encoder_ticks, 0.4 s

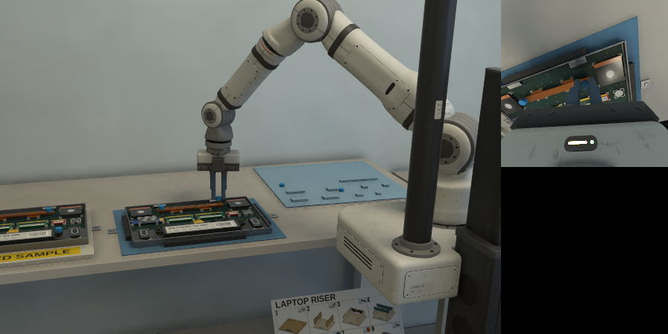R joints -41 48 90 1 42 55, 513 391 870, 0 0 -100, -26 -97 0, 15. Torso joints 537. Base. Camera -994 756 1430, 91 -28 -30, -28 -96 1
1585,2599,3071,2054,2523,2679,15,537,0,0,2048

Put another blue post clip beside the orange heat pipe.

1586,2601,3073,2054,2519,2679,9,537,0,0,2048
